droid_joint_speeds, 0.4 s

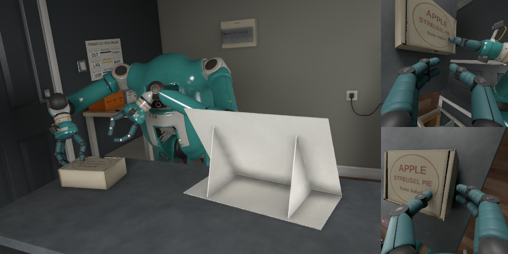R joints 57 54 -31 98 73 -79 124, 556 -188 68, 30 36 -88, 22 -93 -31, 46, tips 0 -32 146, 12 31 147, -12 30 147. L joints 61 33 -40 121 -131 74 0, 458 -63 135, 42 -64 -65, 0 -71 70, 18, tips 0 18 146, 12 -17 147, -12 -17 146. Torso joints 468. Base. Camera 1510 636 471, -91 -33 -26, -32 94 -9

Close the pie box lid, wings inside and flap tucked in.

[0.02, 0.27, 0.23, 0.22, 0.28, -0.21, 0.05, 0.56, 0.000, -0.020, 0.000, 0.000, 0.013, 0.000, 0.000, 0.015, 0.000, -0.10, 0.37, 0.30, 0.27, 0.37, 0.05, -0.07, 0.77, 0.000, 0.015, 0.000, 0.000, -0.014, 0.000, 0.000, -0.016, 0.000, 0.001, 0.000, 0.000, 0.000]
